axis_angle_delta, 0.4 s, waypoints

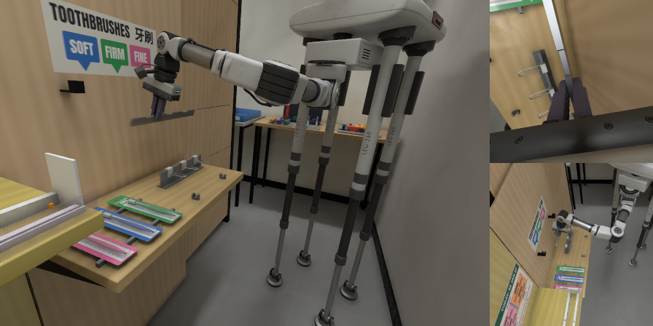R 727 -309 993, 15 -27 -95, 46 -83 31, 8. Base. Camera 1021 472 1120, -63 -70 -33, -75 65 7

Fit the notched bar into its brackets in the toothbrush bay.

position: 5.1 2.3 13.4; rotation: 0.85 0.47 -0.23 4.8
base: 0.0 0.0 0.0
